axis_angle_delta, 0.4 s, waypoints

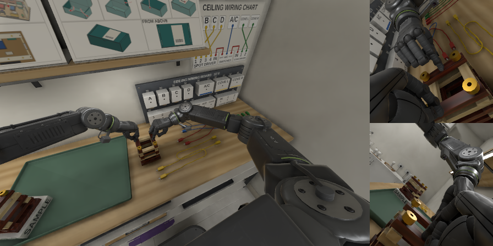R 518 -56 116, -3 60 -80, -5 80 60, 0, tips 17 37 67, 14 41 105, 5 37 62, -9 33 56, -18 32 50. L 538 27 126, 0 2 -100, -26 96 2, 0, tips 13 -43 101, 19 -39 102, 4 -30 96, -9 -36 47, -18 -35 43. Base. Head -25 44. Camera 121 -32 568, 66 -31 -69, -42 -91 0

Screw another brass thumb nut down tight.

right position: -0.1 0.0 -1.7; rotation: -0.86 0.42 0.30 1.1; thumb: 0.0 0.0 0.0; index: 0.6 -2.8 -1.7; middle: 0.0 -0.1 0.0; ring: 0.0 0.0 0.0; little: 0.0 0.0 0.0
left position: 0.5 -0.3 -0.3; rotation: -0.02 0.01 -1.00 37.3; thumb: 0.5 -2.5 -1.7; index: -0.3 0.8 -0.5; middle: 0.0 0.0 0.0; ring: 0.0 0.0 0.0; little: 0.1 0.1 0.0
base: 0.0 0.0 0.0
